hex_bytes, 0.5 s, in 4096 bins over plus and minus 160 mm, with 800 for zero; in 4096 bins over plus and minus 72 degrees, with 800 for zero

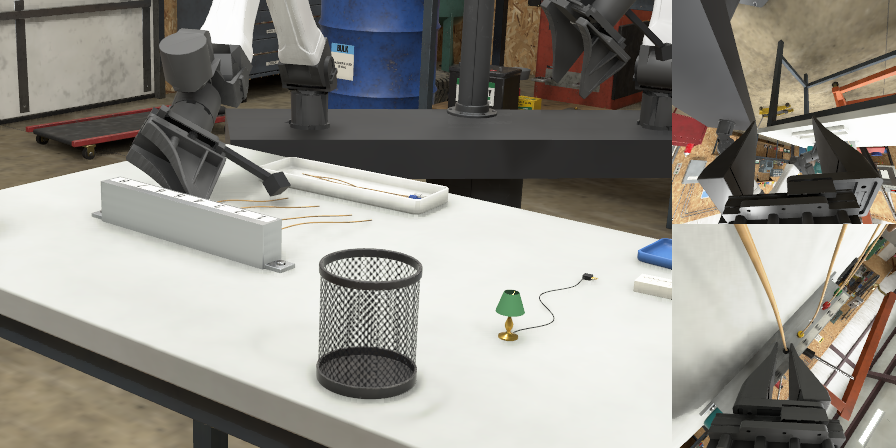R -146 362 1217, -10 36 -93, 49 -79 -36, 16. L 359 279 1645, -61 78 -11, 33 13 -93, 75. Camera 389, 1 30 96, 100 -3 0

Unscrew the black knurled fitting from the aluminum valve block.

7FF8258038308037ABF61800800800800800800000
